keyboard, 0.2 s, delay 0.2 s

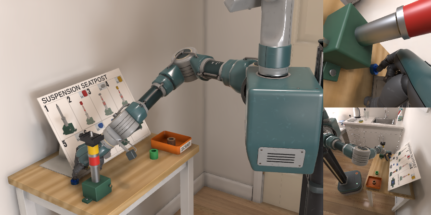R -272 686 1193, -31 88 35, -82 -6 -56, 38, tips 15 11 124, 14 84 125, 6 44 74, -10 40 66, -21 39 60. Base. Camera 1469, -1 36 93, 100 3 0

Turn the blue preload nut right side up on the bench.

> d6 s3 x1
